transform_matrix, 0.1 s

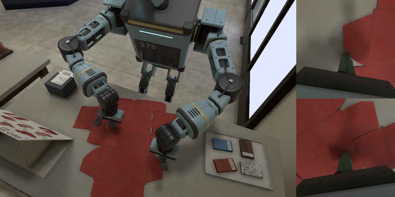R 536 -85 15, 2 0 -100, 3 -100 0, 0. L 612 195 12, -2 0 -100, 0 -100 0, 0. Base. Camera 936 205 778, -63 -18 -76, -32 95 4
right matrix: 0.999 0.033 0.015 0.536 0.033 -0.999 0.001 -0.085 0.015 0.000 -1.000 0.015; gripper: 0.000
left matrix: 1.000 0.004 -0.019 0.612 0.004 -1.000 0.002 0.195 -0.019 -0.002 -1.000 0.012; gripper: 0.000
base: 0.000 0.000 0.000

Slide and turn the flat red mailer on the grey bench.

right matrix: 0.999 0.034 0.010 0.535 0.034 -0.999 0.000 -0.085 0.010 0.000 -1.000 0.010
left matrix: 1.000 -0.001 -0.013 0.632 -0.001 -1.000 -0.001 0.189 -0.013 0.001 -1.000 0.009; gripper: 0.005
